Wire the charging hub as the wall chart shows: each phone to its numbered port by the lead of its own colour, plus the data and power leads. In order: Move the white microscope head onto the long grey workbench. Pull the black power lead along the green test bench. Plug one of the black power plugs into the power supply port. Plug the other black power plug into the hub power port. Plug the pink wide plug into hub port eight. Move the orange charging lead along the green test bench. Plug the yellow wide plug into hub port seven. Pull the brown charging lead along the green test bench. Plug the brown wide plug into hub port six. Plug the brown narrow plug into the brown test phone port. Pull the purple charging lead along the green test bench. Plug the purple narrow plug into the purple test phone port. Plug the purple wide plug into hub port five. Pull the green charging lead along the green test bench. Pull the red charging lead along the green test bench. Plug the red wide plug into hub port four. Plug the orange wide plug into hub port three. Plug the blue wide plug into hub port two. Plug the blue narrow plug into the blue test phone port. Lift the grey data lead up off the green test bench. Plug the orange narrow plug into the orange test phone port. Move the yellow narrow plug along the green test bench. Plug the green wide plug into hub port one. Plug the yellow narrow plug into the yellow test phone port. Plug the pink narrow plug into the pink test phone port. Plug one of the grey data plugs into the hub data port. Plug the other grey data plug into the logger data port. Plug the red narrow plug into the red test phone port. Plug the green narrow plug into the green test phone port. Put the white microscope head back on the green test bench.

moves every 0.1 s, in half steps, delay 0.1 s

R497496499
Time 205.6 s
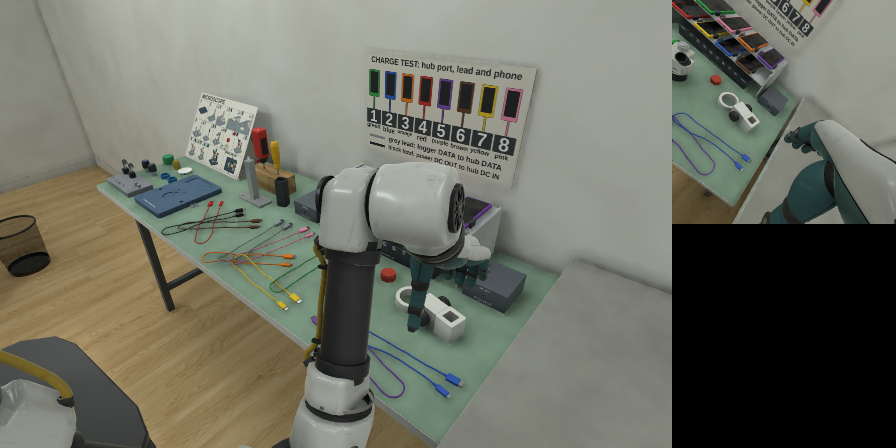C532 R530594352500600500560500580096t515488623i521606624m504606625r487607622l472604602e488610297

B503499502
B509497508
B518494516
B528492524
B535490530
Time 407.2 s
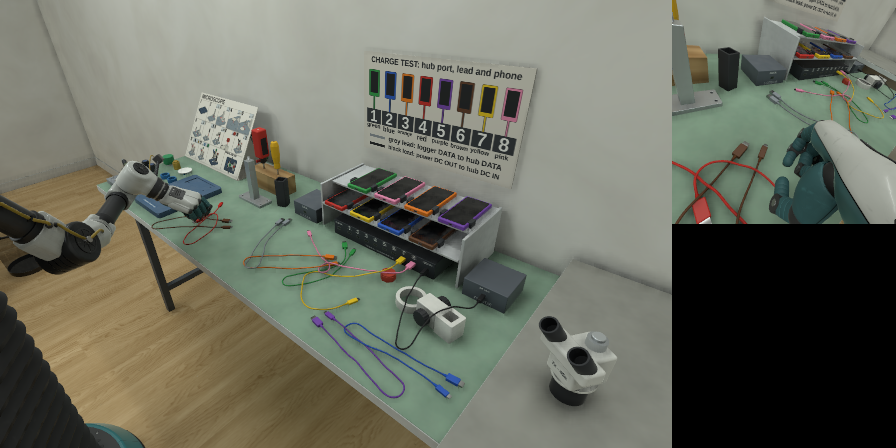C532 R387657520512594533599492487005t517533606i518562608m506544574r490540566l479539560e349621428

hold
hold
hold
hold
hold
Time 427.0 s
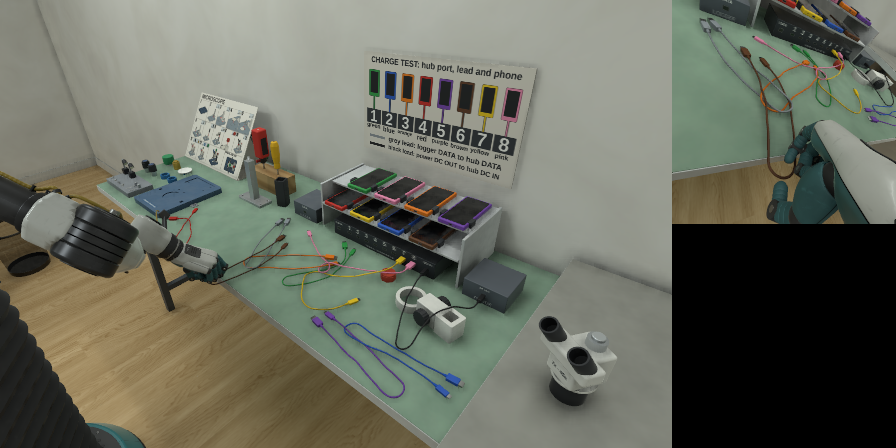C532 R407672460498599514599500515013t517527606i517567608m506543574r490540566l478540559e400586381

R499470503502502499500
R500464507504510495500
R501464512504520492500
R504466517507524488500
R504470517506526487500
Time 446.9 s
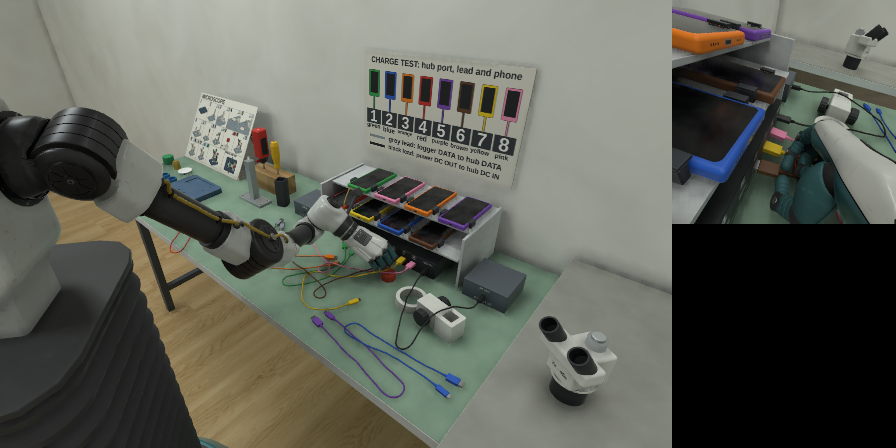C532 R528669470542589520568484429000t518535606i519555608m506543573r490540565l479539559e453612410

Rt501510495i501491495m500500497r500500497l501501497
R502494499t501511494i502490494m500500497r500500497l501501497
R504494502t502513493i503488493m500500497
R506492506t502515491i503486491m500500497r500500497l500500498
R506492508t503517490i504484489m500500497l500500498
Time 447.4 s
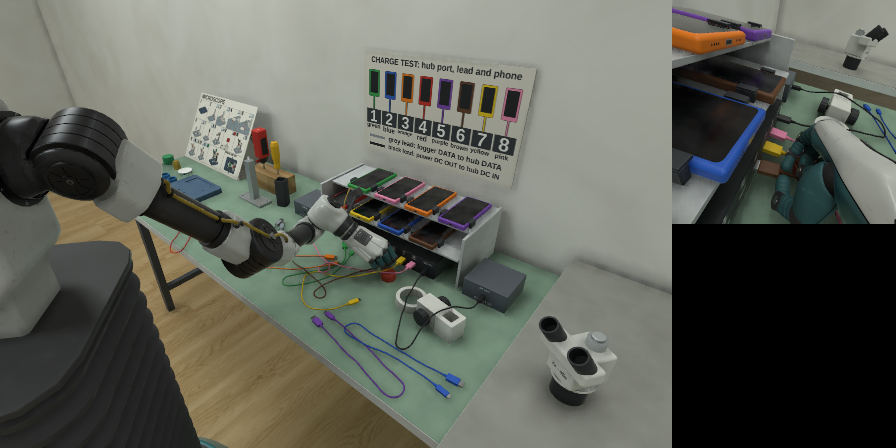C532 R528669470541589520568484429000t517535607i518555609m507543568r490540561l479540554e453612410

R507492510t503518489i504483488m500500497r500501497
R509492513t503519488i504482487m500500497l500501498
R512492514m500501498r500501498
R509492511m500501498r500501499l500501499
hold
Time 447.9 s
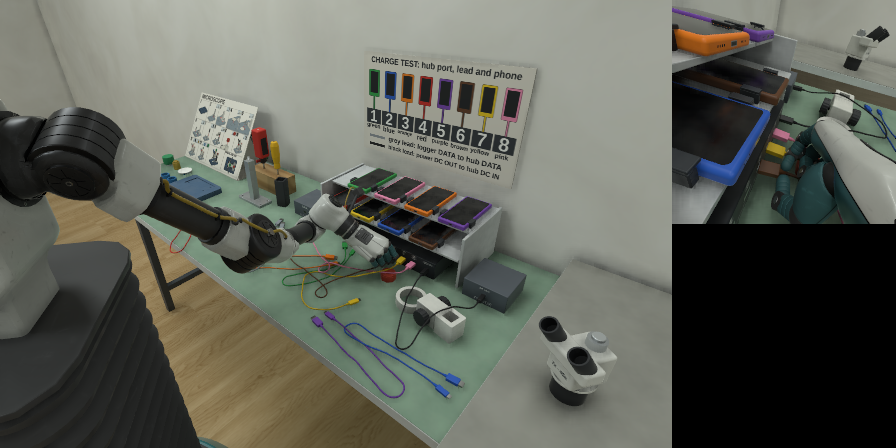C532 R529669471541589519568484429000t517535607i519555608m507544564r490541557l478541551e453611412

R508492512
Rm500501500r499501499l500501500
hold
R508492509
R502492503t502514492i503488491m500499502r500500502l500499501
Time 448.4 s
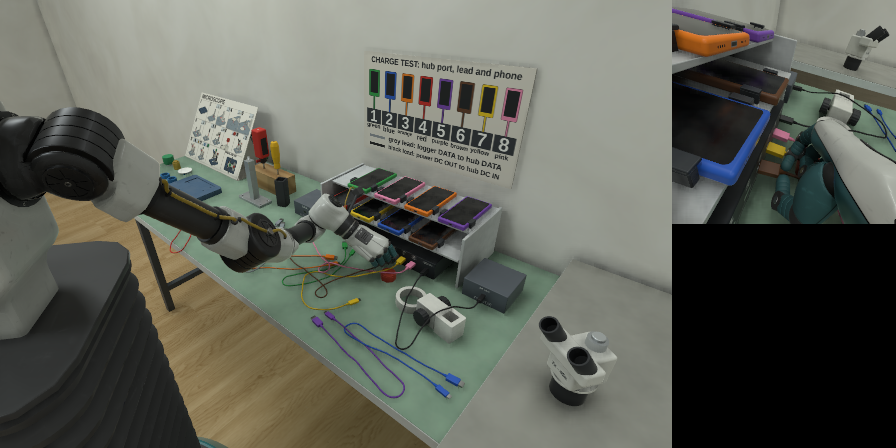C532 R529669471541589519568484428000t517535607i519555608m507545563r489542556l478542551e452611413

R498494497500500500500t501503497i500499497m500499506r500499504l501499503
Rt500496501i499508499m500499510r500500506l501497506
R498494497t500494502i499509500r500499504l501498507
R495490496t501493502i499509501m500500505
R494484494t500497499i499503500r500500502l500500502
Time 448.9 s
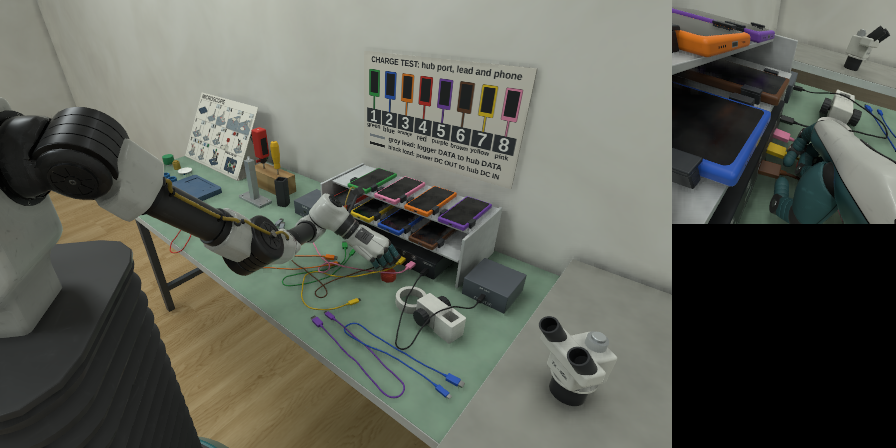C532 R529669471541589520568484429007t517531608i518563608m507544573r490541562l479539558e453611411

R490466492r500500502l500500501
R480448492500496500500i500499500r500500502
R461444495499482503500r500500502
R439448502497470507500
R420460510497460509500r500499501
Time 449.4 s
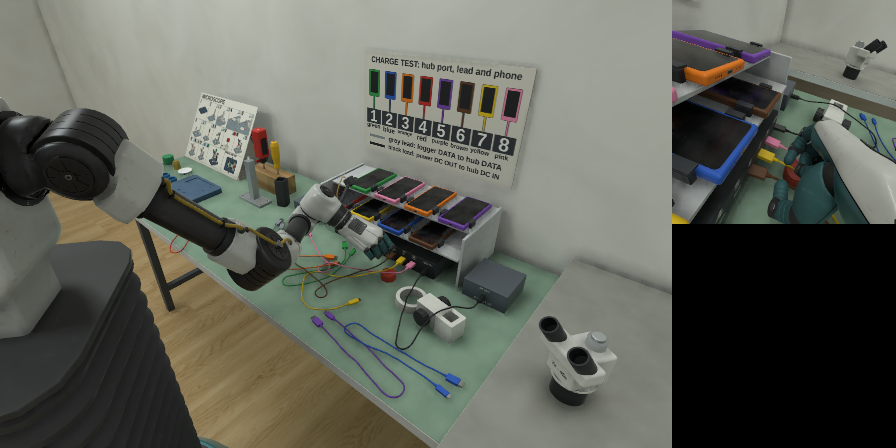C532 R522658470538589523574485435010t517529606i518565608m507544574r490541565l478539559e458612402

R407478519495450511500
R397490523493442512500
R394494525492440513500
R393496528491440511500
R396498528489440509500
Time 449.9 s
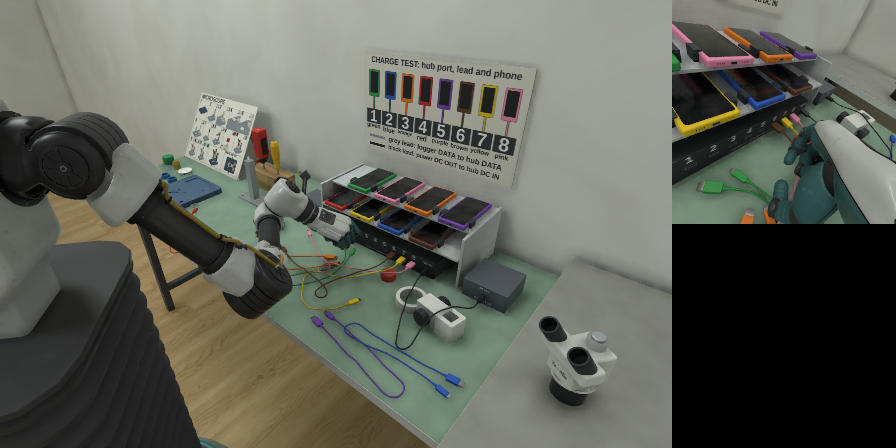C532 R496654476516594530597491478010t517529606i518564608m507544574r490540566l478539559e460615387

R396500528491440508500
R395502527490440507500
R398510527489442505500
R403522528489446505500
R425534521491458504500
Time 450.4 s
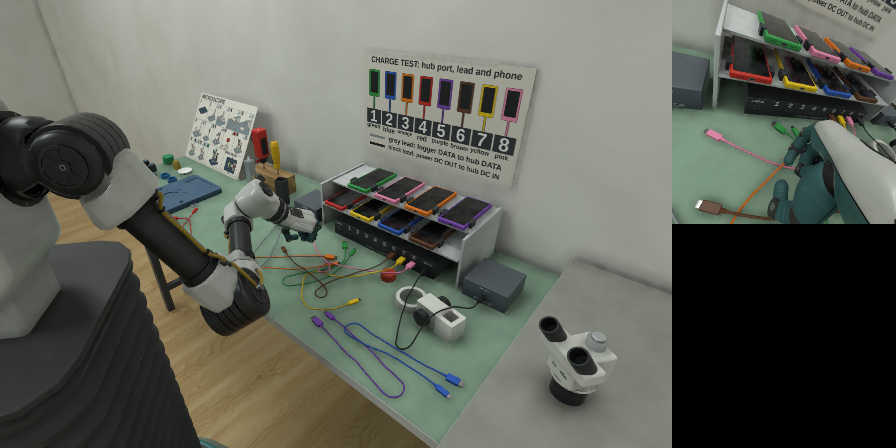C532 R468657483495597523594497533010t517529606i518564608m507544574r490540566l478539559e450622383

R455544511494476502500
R481536503498490501500
hold
hold
hold
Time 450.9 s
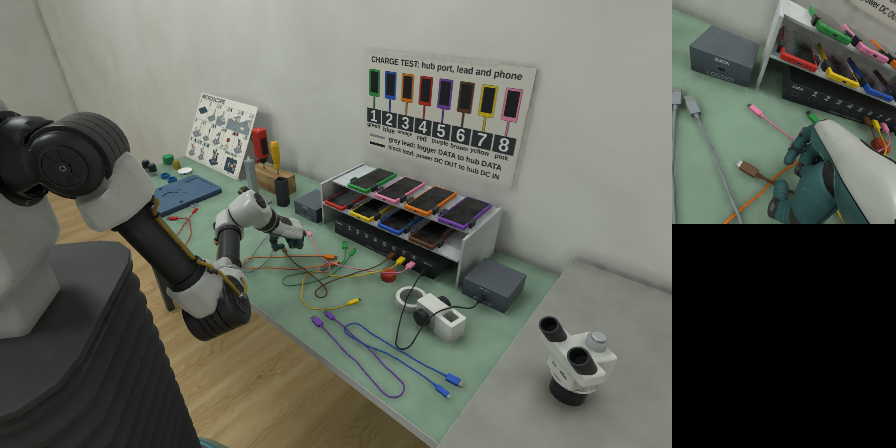C532 R459665485490598518588500548010t517529606i518564608m507544574r490540566l478539559e441626384

hold
R498498501
R496500505
R487512523500504500500
R478524536500508500500
R479534533500508500500
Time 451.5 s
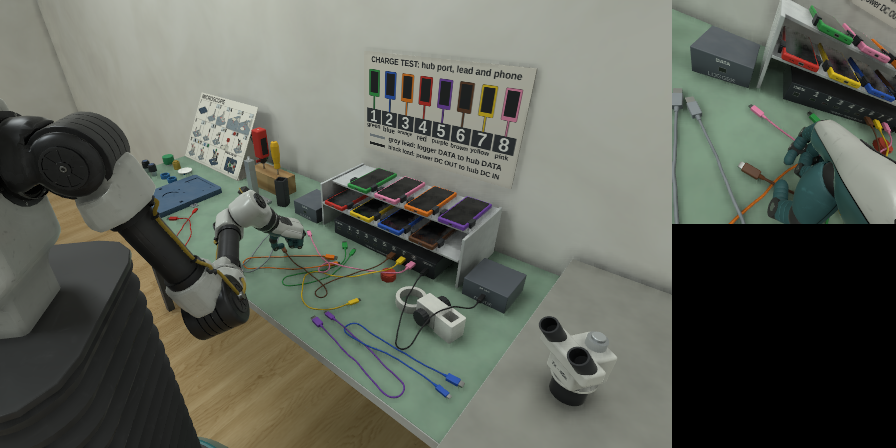C532 R458666487490598518588500547010t517529606i518564608m507544574r490540566l478539559e438626386

R486538522500506500500
R494530509
R498520501
hold
hold
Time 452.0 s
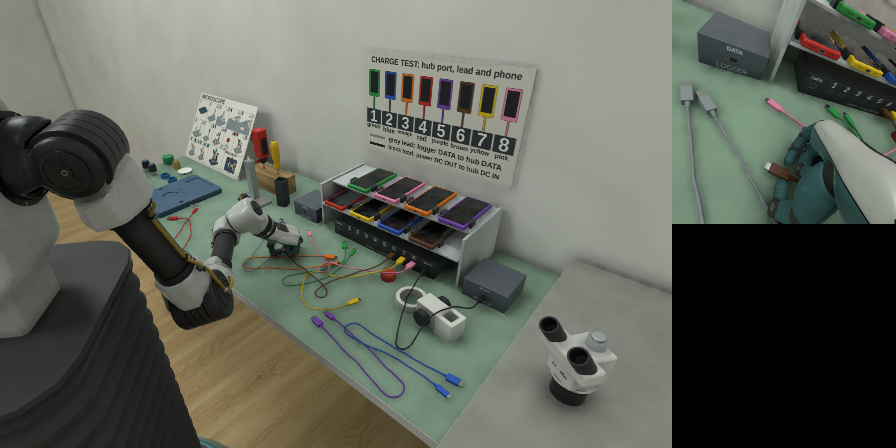C532 R455675493491598519590500543010t517529606i518564608m507544574r490540566l478539559e431628392

Rt500505500i500495500
hold
hold
Ri500495501
Rt500501501
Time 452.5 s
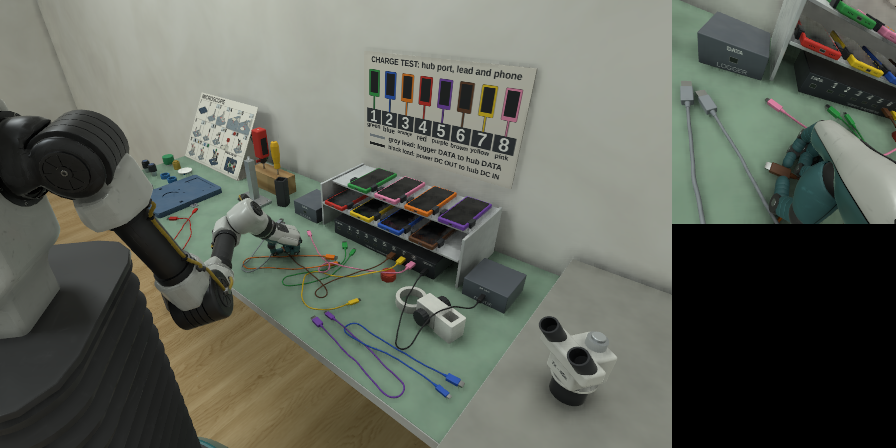C532 R455675493491598519590500543003t517534606i518560607m507544574r490540566l478539559e431628392

Rt500497500i500500499
Rt501505497i501494496m500500499r500500499l501500499
Rt502512493i503488492m500500497r500500497l501500497
Rt502516492i503485491
R499490498m500500497r500500497l501500497
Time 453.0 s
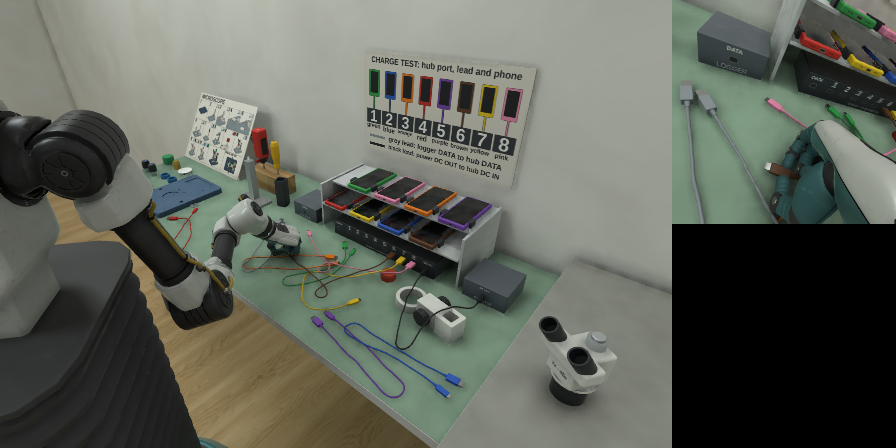C532 R455675492491598519590500543000t518535605i520557607m507544573r490540565l479539558e431628392

R499478498i500486493m500500497r500500497l501501497
R501460497t501513494i501487494m500500497
R499450496t501509496i501491496m500500497r500501497l500500498
R499448496t501506497i501493497m500500497l500500498
R499456496i501493496m500500497r500501497l500500498
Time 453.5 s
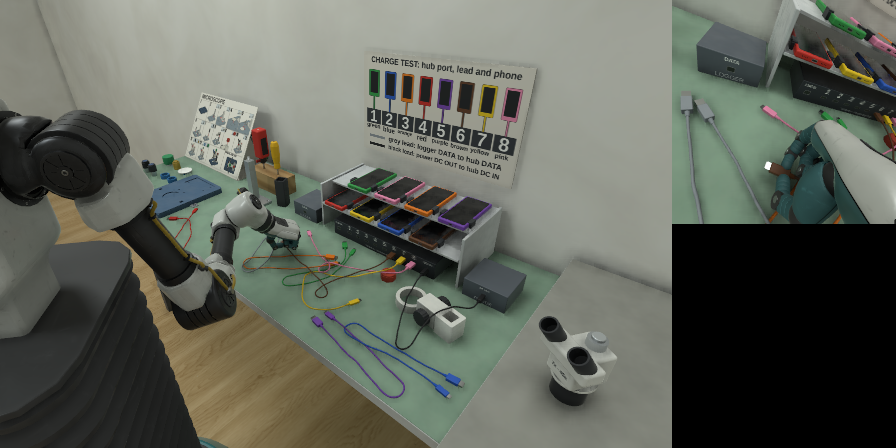C532 R456668492491598519590500543000t517535606i519556608m507544568r490540560l479540554e433627391

R501474497m500500497l500501498
R499490498
Rm500501498r500501499l500501499
hold
hold
Rr500501499l500501500
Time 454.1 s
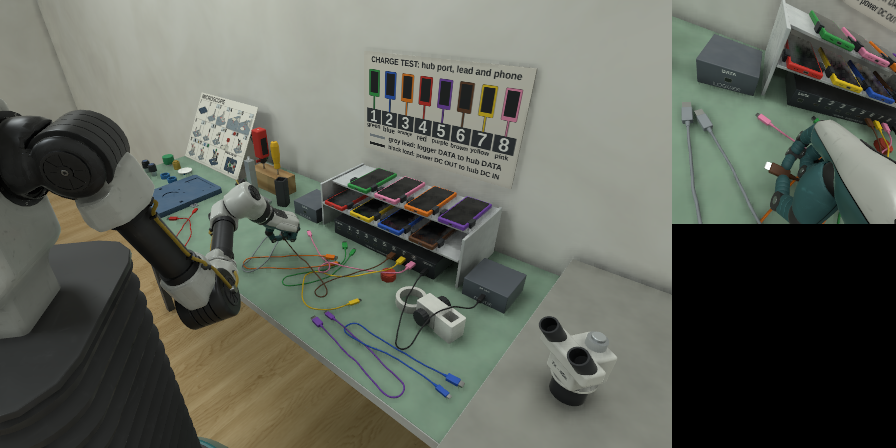C532 R456663491491598519590500543001t518535606i519556608m507545563r490542557l478541551e434627391

R498498501
R499498503
hold
hold
R499492498
R502470492500502500500
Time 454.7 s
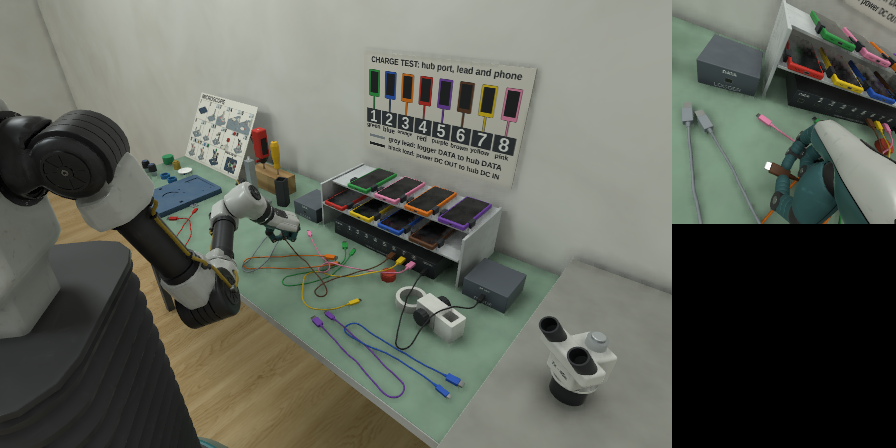C532 R456663492491598519590500543001t518535606i519556608m507545563r490543556l478542551e434627392

R508444483502506499500
R518420469503514501500
R527412458504518502500t501508496
R532408450507522503500t502510495i502491495
R535410448508526502500t502512493i502489493
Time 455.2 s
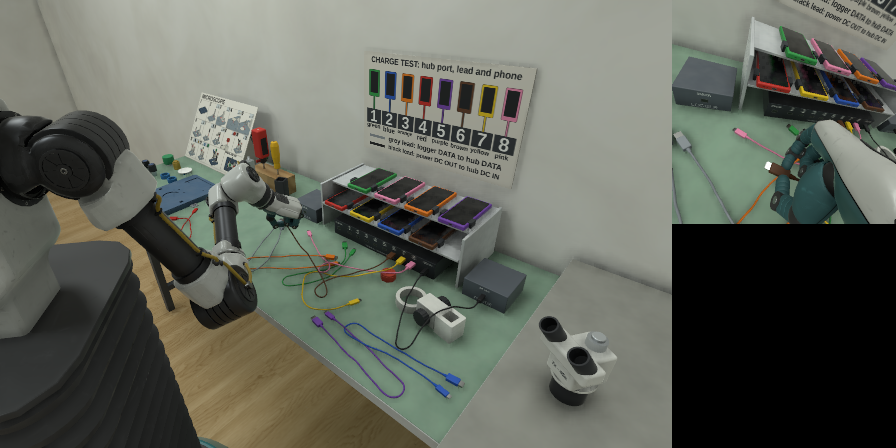C532 R461645485492597523594500533001t518535606i519556608m507545563r490543556l478542551e443624389

R536424450511530502500t502514492i503488492
R535438455515532504500t502515492i503486491
R534456465515534504500t502517490i503485490
R536474474514534503500
R539486479510534501500t502516491i503485491
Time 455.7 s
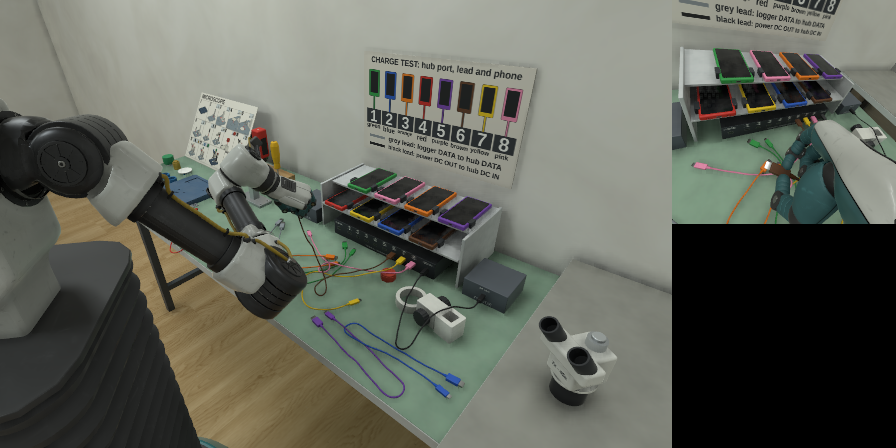C532 R471629474498593537600501504000t518535605i519556607m507545563r490543556l478542551e467609381

R544492483506536498500t502512494i502489494m500501499r499501499l500500499
R550494486500536500500t502508497i501492497
R554496488494536502500
R560496486489534502500t501509496i501491495
R562494485486534504500t501508496i501492495
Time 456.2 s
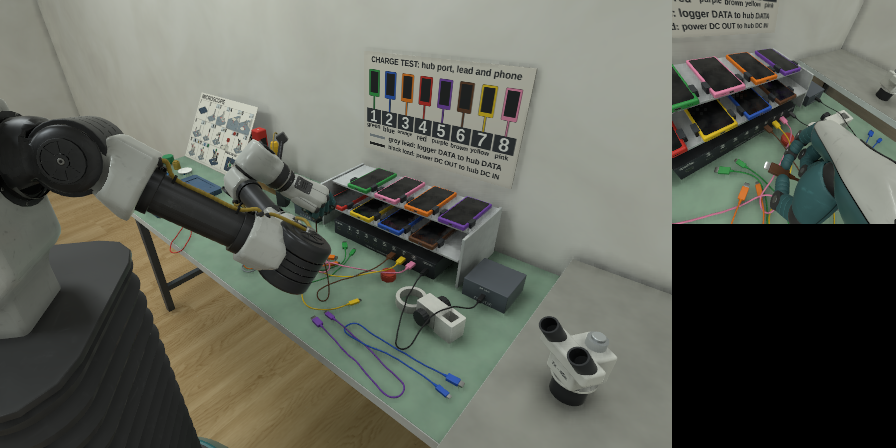C532 R485628469510593536596501471001t518535606i519556608m507546562r489543555l478542550e478597382

R567494485483532507500t501510495i502491494m500499501l501500501
R570496482484532508500t501511494i502489493
R578500480484532508500t501509496i501491495
R585504477485530510500t502511495i502490494
R590514473487528509500t502513493i503488493
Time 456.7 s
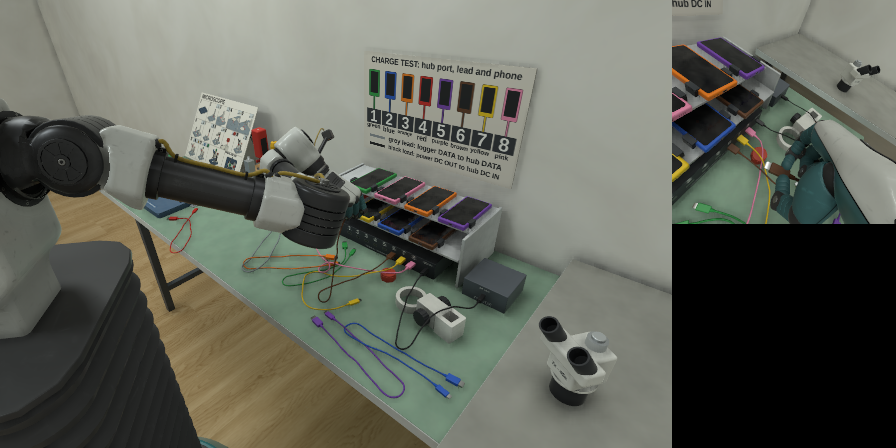C532 R506629464512597519583501444000t518535606i519556608m507545563r489544555l478542551e487580388

R594522471490524507500t502515492i503486492
R591538471495516503500t502517490i503485490
R589548472501510497500t503518489i504484489
R583558476504506495500
R571564484506502494500
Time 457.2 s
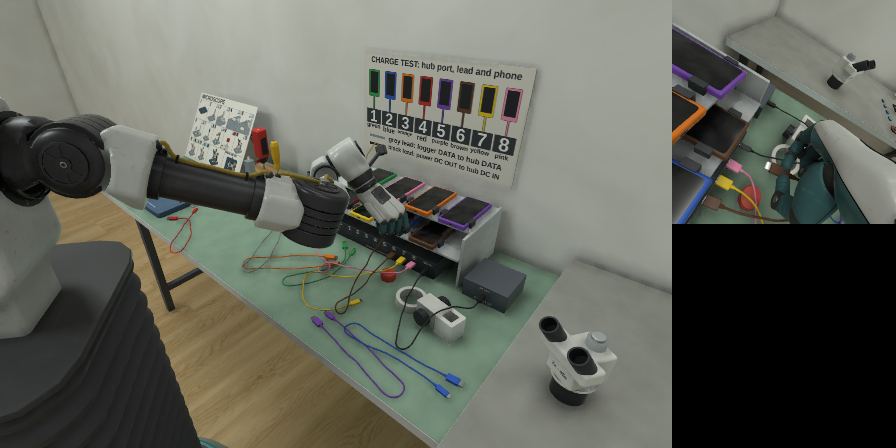C532 R531639457510599513572501430000t518535606i519556608m507545563r489544556l478542551e486580390

R553564496506500494500
R534554504503498493500
R513530506
hold
R496498501t502516491i503485491
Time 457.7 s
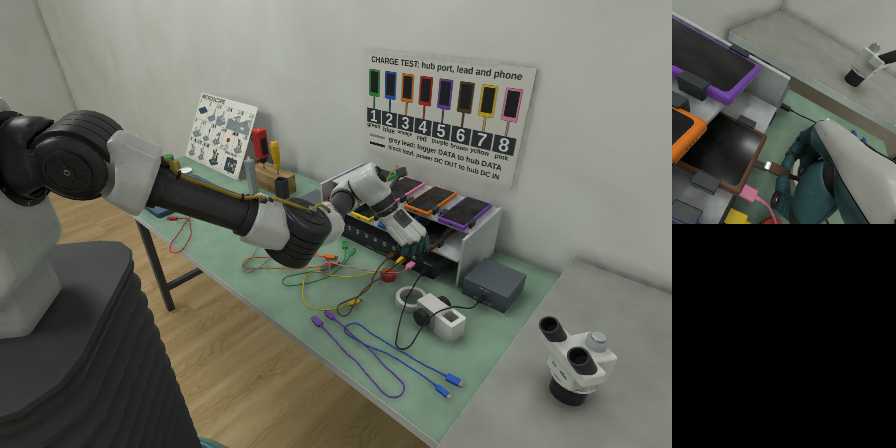C532 R543652456513598515571501430000t518536606i519556608m507545563r489544556l478542551e478594395

Rt502512494i503489494m500501499
Rt501508496i501492496l500500499
hold
Ri502492495
Rl500500501
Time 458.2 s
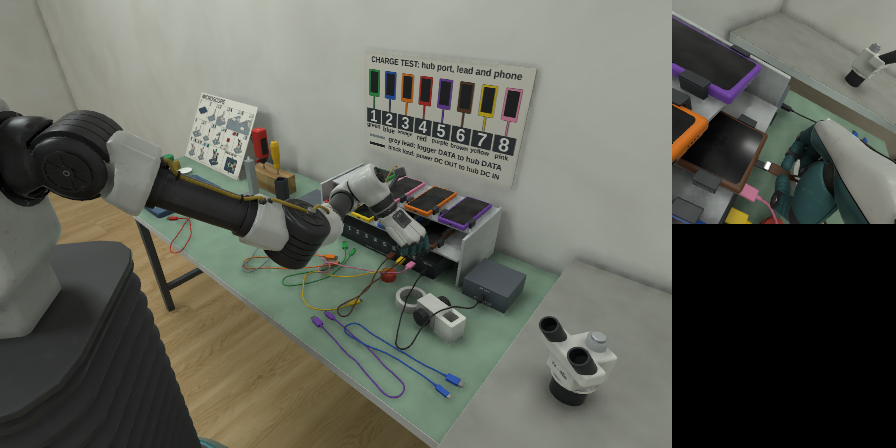C532 R542652456514598515572501430001t518535606i518556608m507546562r489544555l478542550e477594395

R498496501
R501496504503504501500
R502498506501508502500
R503498508
R503496508
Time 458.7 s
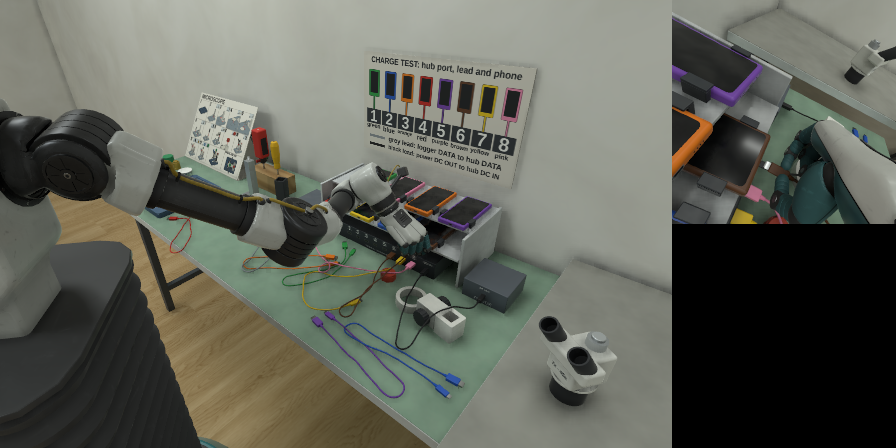C532 R543652458513598516569502428001t518535606i519556608m507546562r489544555l477542551e476595398

R503496505
R504496502502500499500
R502494503502502499500t501510494i501491495m500499501l501500500
R503494505502506499500t502512493i501489494
R504494507500508500500t503514492i502488493
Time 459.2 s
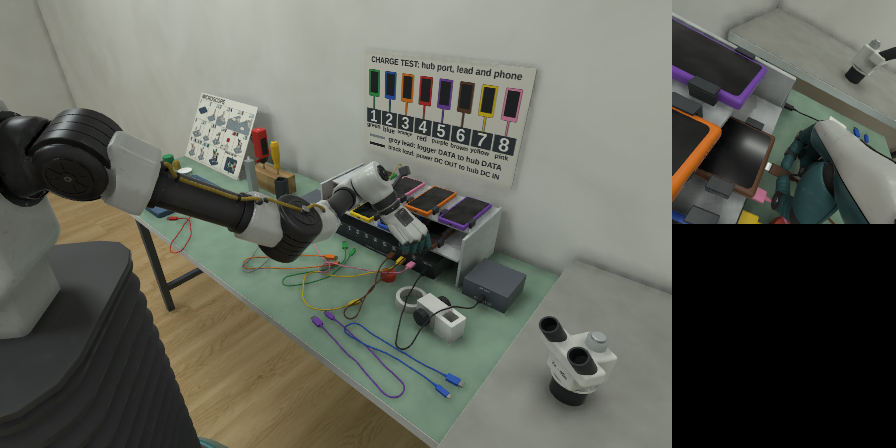C532 R544652459514598516568502427000t517535606i519556608m507545562r489544555l478542551e474596402

R506492508500510500500t504516490i503486491
R506492508502512499500t505518489i503485490
R506492508502510499500t506519488i504484489
hold
Ri504484490
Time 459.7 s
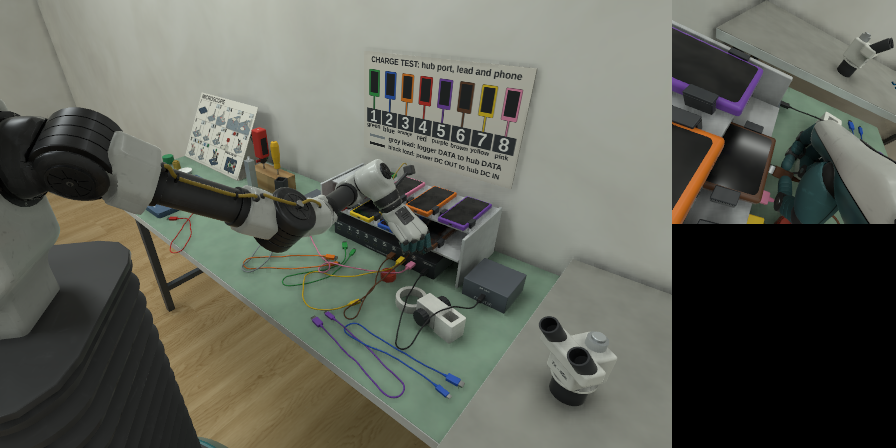C532 R545652460514598515562503421000t514535606i519556608m507545563r489544555l478542551e471596410

hold
hold
R498492501499500498500
R492494496498500497500
R488496489
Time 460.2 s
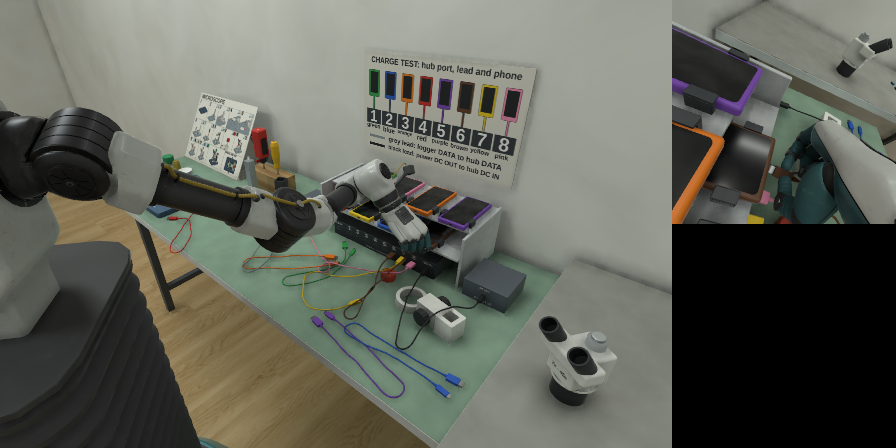C532 R545652460515598514562502421000t515535607i519556608m507545563r489544555l478542551e470596410

R486498486499500498500t506518489i503486492
R488496489t505513491i502491495m500501499
Rt505510493i501494497
hold
R498496497498500501500
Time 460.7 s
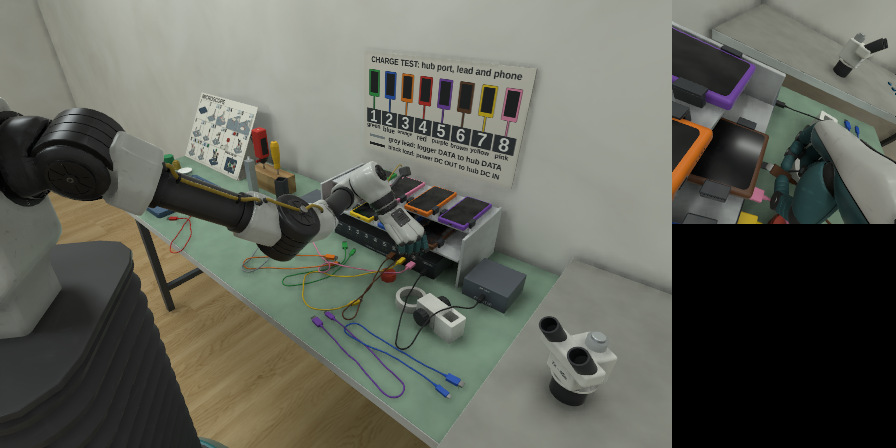C532 R543653458516598513562500421001t519534607i519555607m507546562r489544555l478542551e472597405

Rt501511493i501495498
hold
hold
hold
hold
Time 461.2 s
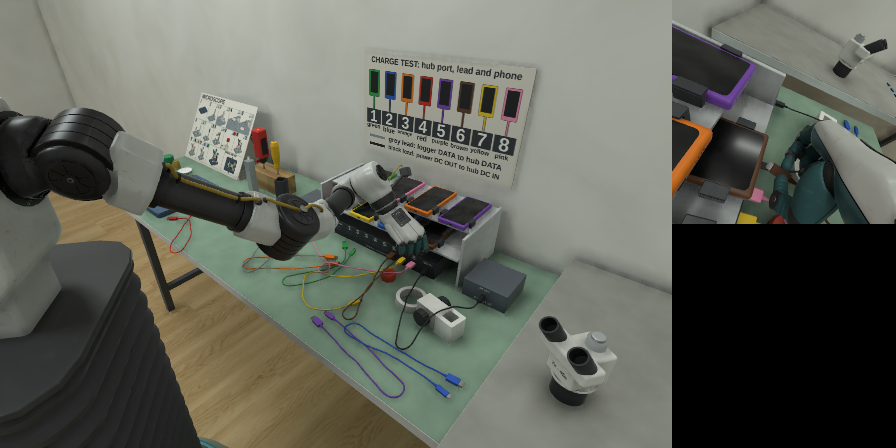C532 R543653458516598513562500421001t519534607i519555607m507546562r489544555l478542551e472597405

R495494496
hold
hold
hold
R487496487
R471496478502496499500
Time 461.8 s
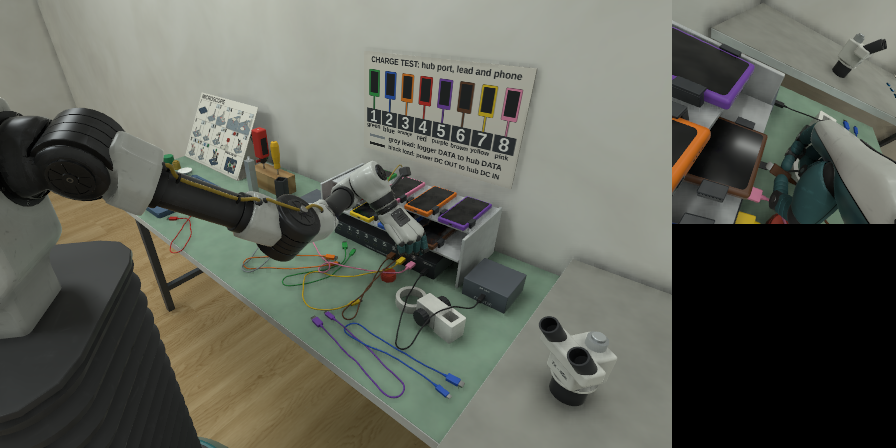C532 R543653458516598513562500421001t519534607i519555607m507546562r489544555l478542551e472597404

R453496491503486501500t501512493i501494498m500499501
R439494509503476505500t501513491i501492497
R428496526504470507500t501515490i501490496
R423496532506466506500t501517488i502489494
R422498535506466506500t502519487i503487493
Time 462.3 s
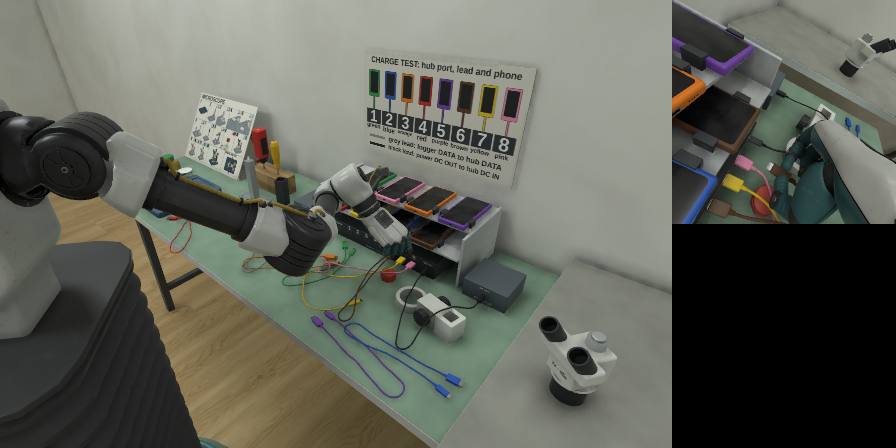C532 R530652458512598517573503432000t519535607i519555608m507545563r489544555l478542551e478595391

R423496537504464507500t502518488i502488494
R425498535503464508500t502516489i501489494
R425498535503464508500t501511492i500494497m500501499
R425496535504464507500t501511493i501495498
R423496537504466507500
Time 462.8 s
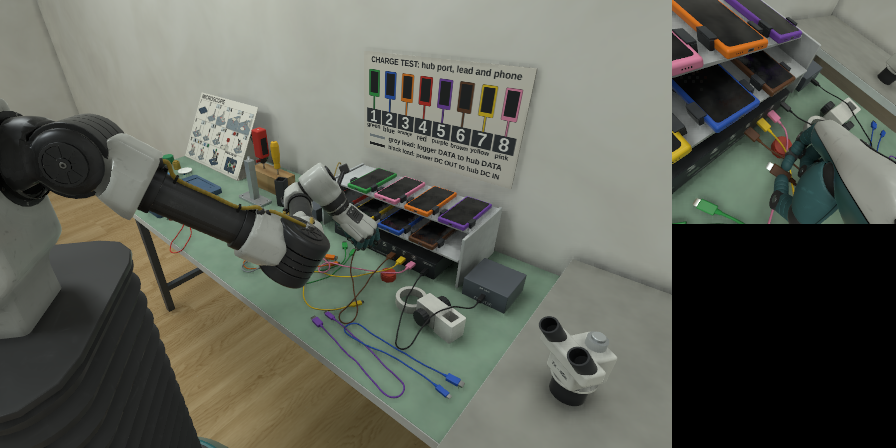C532 R509652468500597523591510460000t519535607i519555608m507545563r489544555l478542551e477598386

R425498535503466508500
R426498537503464508500
R423498537502464506500
R423496537502464506500
R425496538500464507500
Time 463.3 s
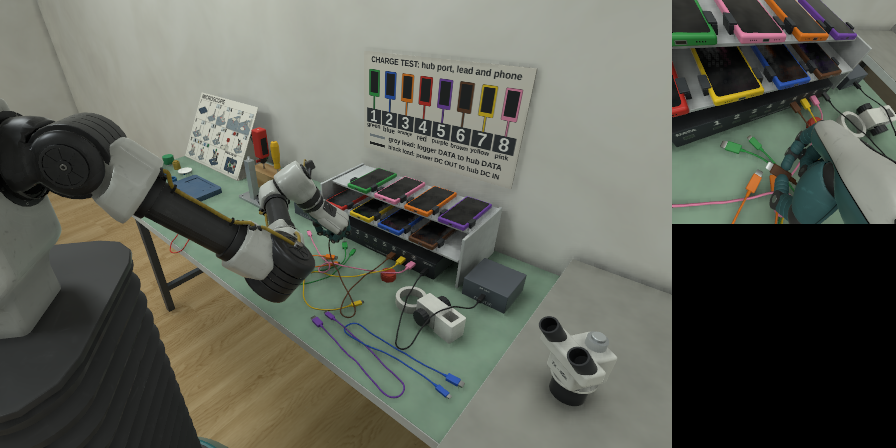C532 R489652478486596523598516492001t518535607i519556608m507546562r489544555l478542551e469607387

R426498537500466507500
R425498538500466507500
R425498538500466507500
R431504534500468507500
R441512527500472507500
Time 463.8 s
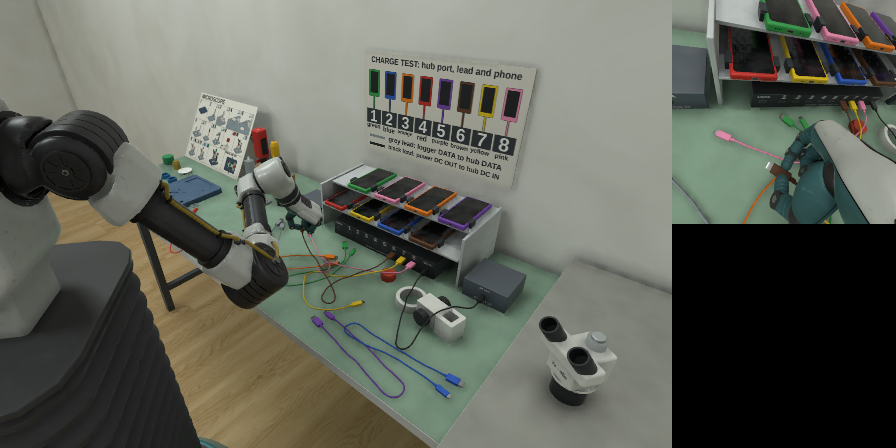C532 R468652488473595516594523524001t518535607i519556608m507546562r489544555l478542551e456616394

R463528517501482504500
R484540506
R496548501
R499550498500500500500
R499548498
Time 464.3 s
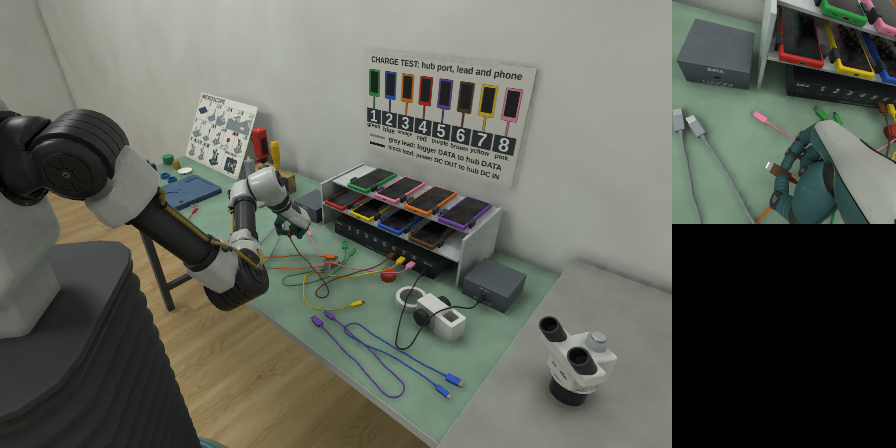C532 R459661492468594511589526536001t518535607i519556608m507546562r489544555l478542551e447621397

R498544497
R499532498
R499520498
R497508499
Rt501508495i501496499
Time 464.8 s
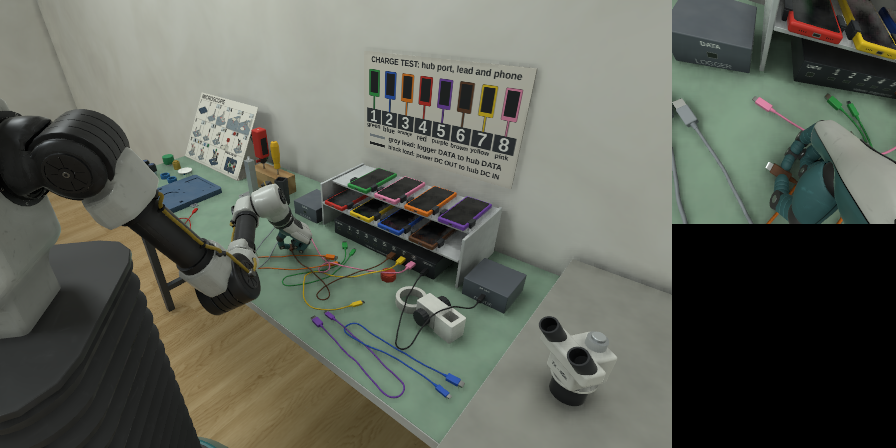C532 R460672492468594511589526536001t518535607i519556608m507546562r489544555l478542551e443623396

Rt500503498i500498499
Rt500499500i500501500
Rt500496501i499503500
Rt500494502i499505500
Rt500494501i499508500m500499505r500498504l501498504
